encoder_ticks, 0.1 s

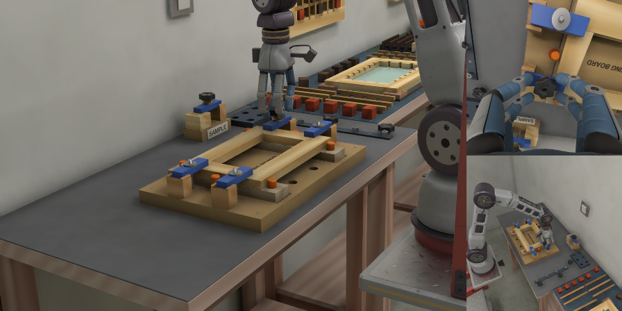R joints 14 14 112 0 53 -118, 764 -114 75, 0 0 -100, -24 97 0, 35, tips 19 -25 146, 18 26 146, -18 26 146, -18 -26 146. Torso joints 324. Base. Camera -60 1215 531, 55 -77 -34, -82 -57 -5
2208,2209,3326,2048,2656,704,35,19,-25,146,18,26,146,-18,26,146,-18,-26,146,324,0,0,2048

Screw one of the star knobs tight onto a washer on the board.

2208,2209,3325,2049,2656,357,35,19,-25,146,18,26,146,-18,26,147,-18,-25,146,324,0,0,2048
